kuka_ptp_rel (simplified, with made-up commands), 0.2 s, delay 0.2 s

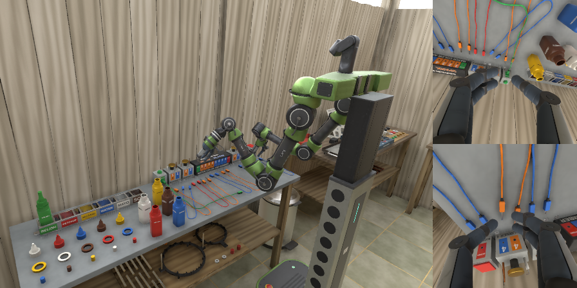R joints -14 21 86 -38 -108 -73, 614 -154 84, 23 5 -97, 17 98 9, 23, tips 0 -21 145, 12 19 146, -12 19 146. L joints 24 11 131 -36 -104 -115, 481 460 271, 43 12 -90, -20 98 3, 22, tips 0 20 145, 12 -19 147, -12 -19 147. Torso joints 698. Base. Camera -560 1295 902, 69 -62 -38, -65 -76 5

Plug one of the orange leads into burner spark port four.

R: PTP_REL {A1 0.20, A2 2.34, A3 -7.00, A4 0.95, A5 -0.07, A6 3.00}
R: GRIP(23.2)
L: GRIP(22.2)
